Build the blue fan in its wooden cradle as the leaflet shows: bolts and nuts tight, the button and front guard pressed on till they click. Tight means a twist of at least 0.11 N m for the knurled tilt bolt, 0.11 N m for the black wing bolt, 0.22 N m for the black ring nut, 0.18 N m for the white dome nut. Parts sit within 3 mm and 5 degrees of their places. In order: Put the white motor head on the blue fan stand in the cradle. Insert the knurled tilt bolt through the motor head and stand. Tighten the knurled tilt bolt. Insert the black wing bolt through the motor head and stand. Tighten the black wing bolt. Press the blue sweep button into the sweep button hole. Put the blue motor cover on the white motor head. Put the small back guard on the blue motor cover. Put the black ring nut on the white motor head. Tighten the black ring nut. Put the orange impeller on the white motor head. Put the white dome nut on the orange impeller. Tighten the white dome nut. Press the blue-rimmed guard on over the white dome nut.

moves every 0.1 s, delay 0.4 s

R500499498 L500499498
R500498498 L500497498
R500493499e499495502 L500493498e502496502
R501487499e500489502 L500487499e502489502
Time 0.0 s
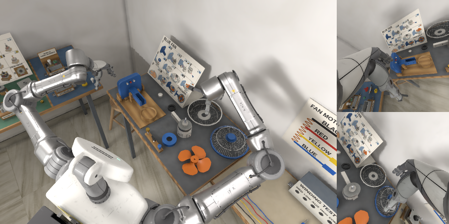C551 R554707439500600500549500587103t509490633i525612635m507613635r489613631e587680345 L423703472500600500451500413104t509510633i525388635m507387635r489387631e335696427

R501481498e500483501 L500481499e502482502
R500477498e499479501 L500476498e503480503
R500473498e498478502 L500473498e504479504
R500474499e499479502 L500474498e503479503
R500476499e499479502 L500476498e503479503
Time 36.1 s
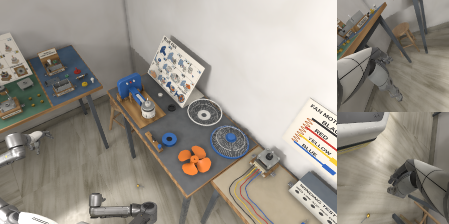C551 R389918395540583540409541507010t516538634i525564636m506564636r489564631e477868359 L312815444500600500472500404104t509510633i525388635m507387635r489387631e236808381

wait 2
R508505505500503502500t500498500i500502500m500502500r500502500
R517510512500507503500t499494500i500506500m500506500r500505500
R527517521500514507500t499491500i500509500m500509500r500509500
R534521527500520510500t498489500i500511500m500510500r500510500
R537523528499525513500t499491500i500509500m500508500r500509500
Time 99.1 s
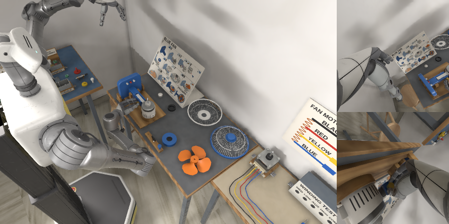C551 R455767491582501557445528579014t516535634i525566635m506565634r489562632e473740372 L429658538500600500418500443104t509510633i525388635m507387635r489387631e332651537

R499500500513499508500t500512496m500498499
Rt500513496
R500500499t500513496i499491497
R500499499500500500500t500513496
Rt500513496
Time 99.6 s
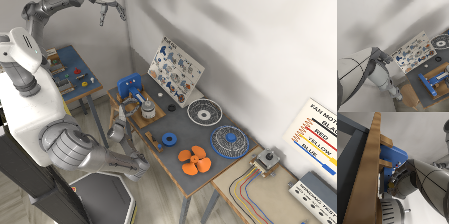C551 R455768490581501559449451571014t516535634i525566635m506565634r489562632e466743374 L430658538500600500418500443104t509510633i525388635m507387635r489387631e332651537

Rt500513496
Rt500513496
Rt500512497i499492498
R500500499499500499500t500505499i499496499m500499500
R500501500497500497500t500499500i499500500m500501500
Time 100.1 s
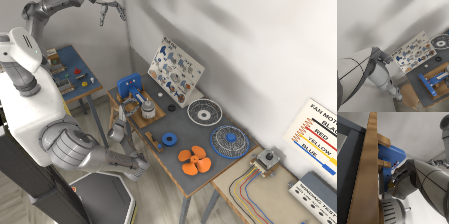C551 R455768491581501559449450570014t516535634i525566635m506565634r489562632e466743374 L430658538500600500418500443104t509510633i525388635m507387635r489387631e332651537

R500501500486500489500i500501500r500501500
R501500499471500479500t500499500m500501500
R501498498461500472500i500501500m500501500r500502500e516494491
R499497498457500469500t500498500i500502500m500502500r500503500e523484510
R499498499455500467500t499495500i500506500m500506500r500507500e520480524
R499500499453500467500i500506500r500509500
R498500499452500467500m500504501r500509500e502481541
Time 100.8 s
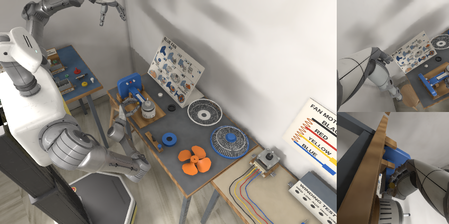C551 R455768491581501558443483580018t516533634i525567636m506567634r489563632e470742370 L430658539500600500418500443104t509510633i525388635m507387635r489387631e332651537

R498500499452500467500r500505500
R499499499453501467500i500500499
R499499499453502467500i500499500
R499498499453502466500t501504500i500496500m500497500r500496500
R499497499453502466500t501505500i500493500m500495500r500495500
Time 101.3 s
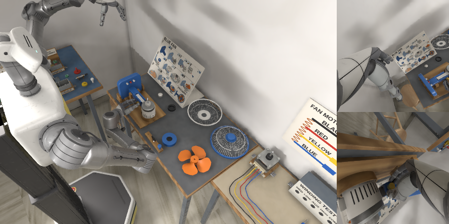C551 R455768491581500559460574555029t515528634i525574636m506573635r489573632e475732387 L430658538500600500418500443104t509510633i525388635m507387635r489387631e332651537

R499497498461502472500t501505500i500495500m500495500r500494500
R499497498477502484500t500499500i500495500m500495500r500494500
R501497499492502494500i500495500m500495500r500495500
R501498498500502499500t500504499i500499500m500500499r500495500
R500499498511501508500t501510498i499497499m500499499r500499500
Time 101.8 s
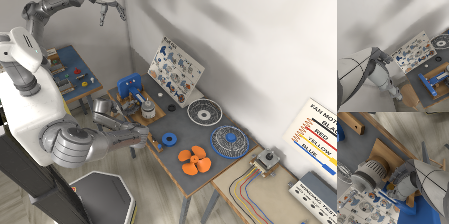C551 R454768491580500559517596478023t515530634i525569635m506570635r489570632e461724410 L429658538500600500418500443104t509510633i525388635m507387635r489387631e332651537

R499499499528500520500t502515497i499495498m500498499
R501499499542500530500t501516496i499493498m500497499r500498500
R501499498548500534500t501515496e535515456
R501499498548500534500t501515496i499493498m500498500r500497500
R501499498548500534500t501515496
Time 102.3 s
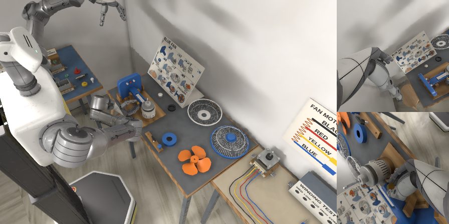C551 R454768491581500558518595474017t516532634i525565635m506566635r489564632e463725408 L430658538500600500418500443104t509510633i525388635m507387635r489387631e332651537

R501500498549500534500t501514496
R502500499549499534500t501514496i499492497m500498499e504521451
R502500498548499533500t501514496e498517461
R501500498547498531500t501514496
R501502498545499530500t501513496e486513485
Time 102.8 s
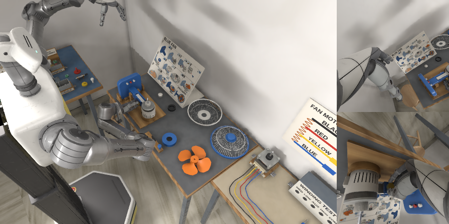C551 R454768491582501557462576553014t516534634i525565635m506564635r489561632e475735383 L430658538500600500418500443104t509510633i525388635m507387635r489387631e332651537

R501502499545499530500t501513496
R500501499541499528500t500509497i499494498m500498499
R500501499525498516500t500502500i500498500m500499500
R500500499504499502500t500499500i500501500m500499500
R501500499480500485500m500501500r500501500
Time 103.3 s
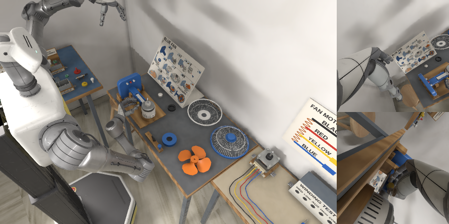C551 R455768491582502557443486581014t516535634i526566635m506565635r489561632e469742371 L430658538500600500418500443104t509510633i525388635m507387635r489387631e332651537

R501500499464500474500t500499500i500501500r500502500e513497487
R500498499458499470500t500499500i500501500m500501500e519490499
R499498499457500469500t499497500i500504500m500503499r500504500e517486512
R499499499456500468500t499495500i500507500m500507500r500508500
R499500499454500467500i499506500m500506500r500511500e505484533
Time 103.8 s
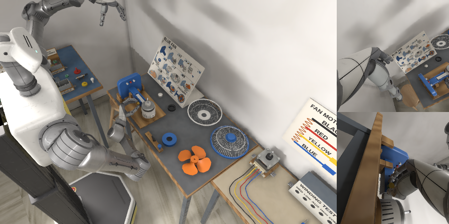C551 R455768491581501558444474579017t516533634i526567635m506567635r489562632e470743371 L430658538500600500418500443104t509510633i525388635m507387635r489387631e332651537

R498500499452500467500
R498499498452501467500
R498499498452501467500
R499498499452501466500t500503500i500499500r500498500
R499497499453502466500t501506500i500496500m500496500r500494500
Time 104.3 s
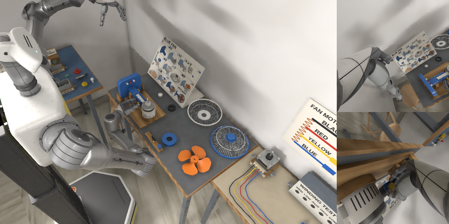C551 R455768491581499559455565562028t515528634i525574635m506573635r489572632e475735383 L430658538500600500418500443104t509510633i525388635m507387635r489387631e332651537

R499497499455502467500t501506500i500492500m500493500
R499497499467502476500t500501500i500495500r500494500
R500498499483502488500i500495500m500496500r500495500
R501498498496502498500t500502499i500499500m500501500r500495500
R501498498503502502500t501507498i500498499m501500500e501498502
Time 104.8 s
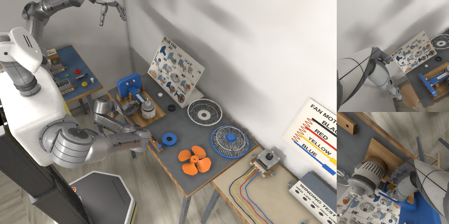C551 R454768491580500559510599487025t515531635i525572635m506572635r489571632e463726407 L430658538500600500418500443104t509510633i525388635m507387635r489387631e332651537

R500499499518501513500t501512497i499496498m500499499
R500499499535500525500t501516496i499494498m500497499
R501499498545500532500t501515496
R501499498548500534500t501514496
R501500498549500535500t501513496i499493498r500499500
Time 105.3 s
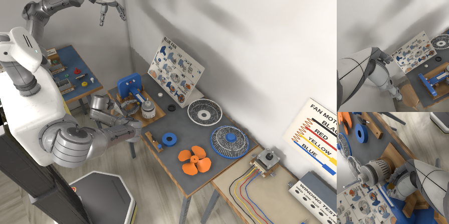C551 R454768491581500558523592468018t516532634i525566635m507567635r489564632e461724410 L430658538500600500418500443104t509510633i525388635m507387635r489387631e332651537

R501500498549500534500t501513496
R501500498549499533500t501513496e508520449
R501500498549499533500t501513497
R501500498547498532500t500512497m500498500e495515466
R500501498544498530500t500512497e490513478
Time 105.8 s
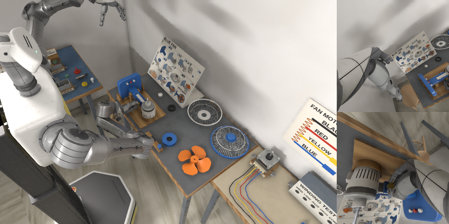C551 R454768491582501557468583545015t516534634i525566635m506565634r489563632e474734386 L430658538500600500418500443104t509510633i525388635m507387635r489387631e332651537

R500502499543498529500t500511496m500498499
R500502499544499530500t500512497
R500501499537499525500t500507498i499496499m500499499
Rt500501500i500499500m500499500
R500500499497499497500t500499500i500501500m500500501r500501500
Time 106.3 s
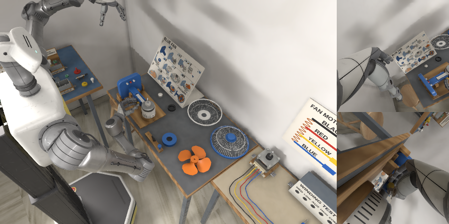C551 R455768491582502557443499582014t516535634i525566635m506565635r489562632e470742370 L430658538500600500418500443104t509510633i525388635m507387635r489387631e332651537

R500500499476500482500t500499500i500501500m500501500
R500499499463500473500t500499500i500502500r500502500e512498487
R499497499458500469500t500499500m500501499r500502500e520488503
R499498499456499468500t499496500i500505500m500504500r500505500e521482518
R499499499454500468500t499495500i500505500m500506500r500508500e513482529
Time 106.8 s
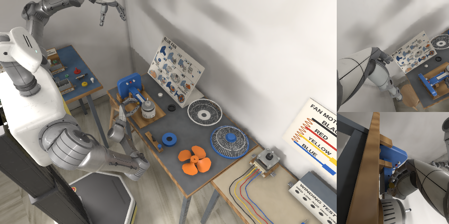C551 R455768491581501559446462575017t516534634i525567635m506567635r489563632e468743371 L429658539500600500418500443104t509510633i525388635m507387635r489387631e332651537

R499500499453500467500r500509500
R498500498452500466500e497480547
R498499498452501466500
R498498498452502467500
R499498499453502467500t501503500i500499500m500499500r500497500
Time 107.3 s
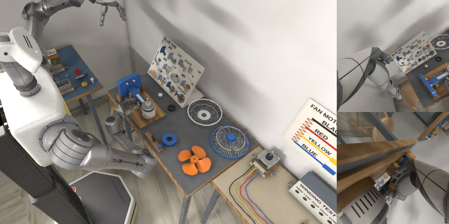C551 R455768491581500558450553569027t515529634i525572635m506572635r489570632e476736380 L430658538500600500418500443104t509510633i525388635m507387635r489387631e332651537

R499498499453502466500t501506500i500495500m500495500r500494500
R500497499457502469500i500492500m500492500
R499497499472502480500t500501500i500496500m500496500r500494500
R500497499488502491500i500495500m500496500r500495500
R501498498498502499500t500503499i500499500m500501500r500495500
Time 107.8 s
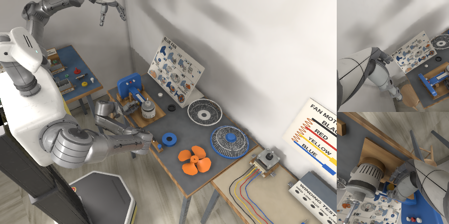C551 R455769491580500559502600498027t515529634i525573635m506573635r489573632e465726405 L430658538500600500418500443104t509510633i525388635m507387635r489387631e332651537

R500498498502501502500t501508498i500497499m500499500r500498500
Rt501514497i499495498m500498499r500498500
Rt501513497
Rt501513496i499494498m500498499
R500500498501500500500t501513496
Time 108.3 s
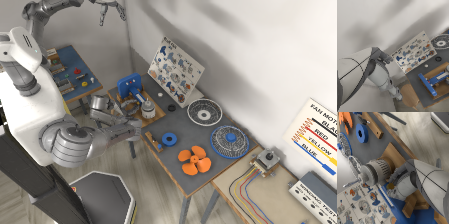C551 R455768491581501558524590465019t515531634i525566635m506567635r489564632e459723411 L430658538500600500418500443104t509510633i525388635m507387635r489387631e332651537

Rt501514496i499493498m500498499r500499500
Rt501514497
Rt501514496
R500499499505500503500t501513496m500498500
R500500499521500515500t500511497i499494498m500499500
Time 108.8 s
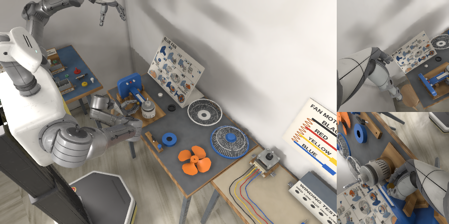C551 R454768491581500558524591466015t516534634i525565635m506565634r489563632e459724411 L429658538500600500418500443104t509510633i525388635m507387635r489387631e332651537

R501500498537500527500t500510497
R501499498546500533500t500510497
R501499498548500534500t500510498i499495499e530516453
R501499498549500534500t500509498
R501500498549500534500t500509498i500496499
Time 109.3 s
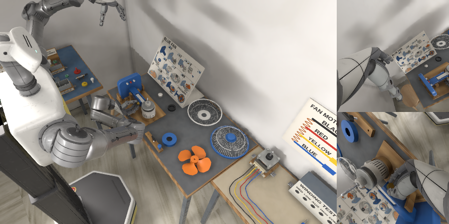C551 R454768491582501558505600492015t516534634i525565635m506565634r489562632e466726404 L429658538500600500418500443104t509510633i525388635m507387635r489387631e332651537

R501499498549499534500t500509497e506521450
R501499498549499533500t500508497e499519457
R501500498547498531500t500508498i499495498m500499500
R500501498545498530500t500507498e487514480
R500502498545498530500t499507498
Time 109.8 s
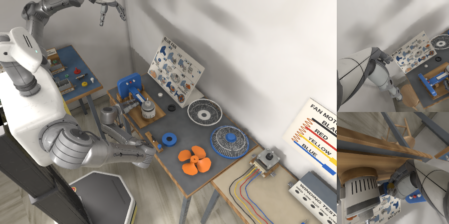C551 R455768491582502557453557567015t516534634i525566635m506565634r489562632e474736379 L429658538500600500418500443104t509510633i525388635m507387635r489387631e332651537

R500502498544499530500t499507498
R499500499532498521500t499506498
R499499499515498509500t499506499m500497499
Rt499506499
Rt499507499
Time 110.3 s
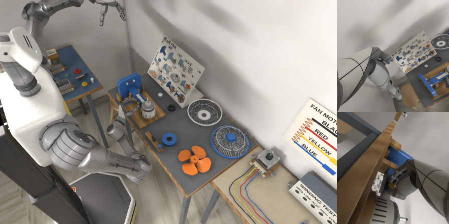C551 R455768491582501558446464576015t516535634i525566635m506567635r489562632e468743372 L429658538500600500418500443104t509510633i525388635m507387635r489387631e332651537

Rt499507498
Rt499505498i499496499
Rt500502500i500498500m500499500
Rt500500501i500501500m500501500
Rt500499500r500501500
Ri500501500m500501500r500502500
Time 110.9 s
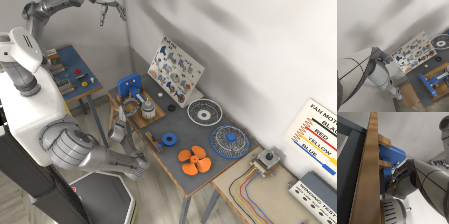C551 R454768491581500559449450570016t516534635i525566635m506567635r489562632e466743374 L430658538500600500418500443104t509510633i525388635m507387635r489387631e332651537

Rt500499499i500501500m500501500
Rt500498500i500503500m500503500r500503500
Rt499495500i500506500m500506500r500507500
Rr500509500
Rr500508500
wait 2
R500499499499500500500
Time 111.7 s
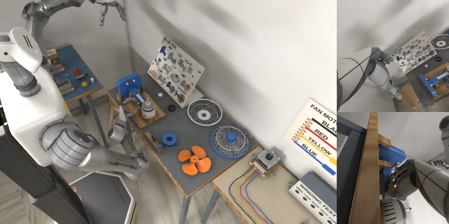C551 R454768491580500559448450570027t515529634i525572635m506573635r489570632e466743374 L430658538500600500418500443104t509510633i525388635m507387635r489387631e332651537

R500499499487501491500
R500499498471501479500
R500499498462500473500e509500484
R499498498461499472500t500501500m500499500r500498500e508497494
R498499499471499479500t501504500i500496500m500496500r500495500
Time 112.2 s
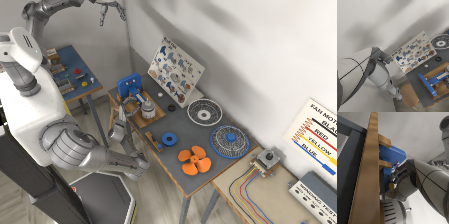C551 R455768491581501559447458573029t515528634i525573635m506574635r489574632e467743373 L430658538500600500418500443104t509510633i525388635m507387635r489387631e332651537

R498499499484499488500t501508500i500493500m500492500r500492500
R499499499494500495500t502510500i500490500m500490500
R500498498498500498500t500502500i499499500m500499500r500495500
R500499498500500501500t501512496i499496498m500499498
R500499499503500503500t503527489i498488495m500495496
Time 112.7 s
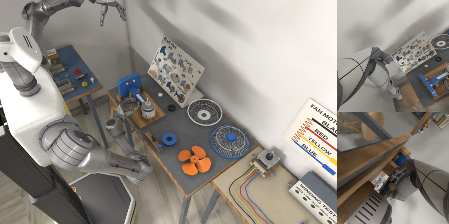C551 R454768491581501559443523579022t515531634i525570635m506570635r489569632e470742369 L430658538500600500418500443104t509510633i525388635m507387635r489387631e332651537

R499499499505500504500t504536483i497481492m500489495
R499499499505500503500t502526488i498486494m500492496
R499499499509500506500t502527488i498485494m500491496
R499499499516500511500t503531486i498482493m499489496e500500502
R499499499520500514500t503533484i497481492m499489495
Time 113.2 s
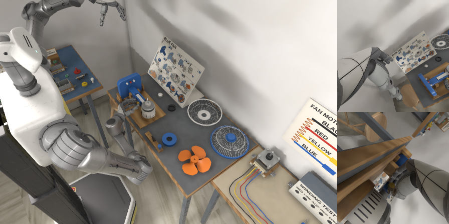C551 R455768490581501559442521579013t516537633i525566635m506567635r489564632e470743369 L430658538500600500418500443104t509510633i525388635m507387635r489387631e332651537

R499499499521500515500t503533483i497482492
R499499499521500515500t503535484i497479492m500487495r500497500
R499499499521500515500t502527489i498484494m500489496
R499499499521500515500t501525490i497485495m500490497
R499499499521500514500t502530487i496484493m500489496
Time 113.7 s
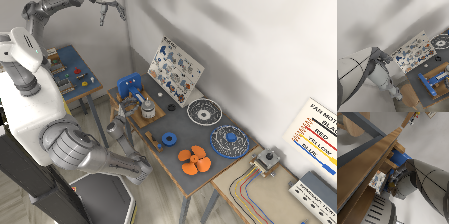C551 R455768490581501559442488580012t517538633i525565634m506567634r489564632e470743369 L430658538500600500418500443104t509510633i525388635m507387635r489387631e332651537

R499499499515500510500t503534484i496481492m500488495
R500498499507500505500t503536482i496479491
Rt503536482
Rt503536483i495480492m500487495
Rt503533485i496482492m500488495
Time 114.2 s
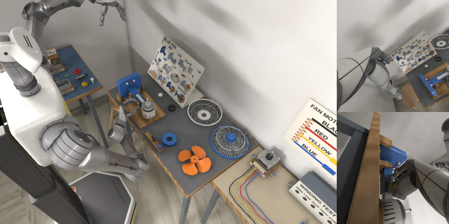C551 R454768491580500559449449569012t516537633i526564634m506566635r489561632e466743374 L430658539500600500418500443104t509510633i525388635m507387635r489387631e332651537

Rt501515495i498491497m500495498
Rt500500499i501500500m499500500
Rt500499500m500501500r500501500
R500499499i500501500
Rt500501500m500501500r500502500
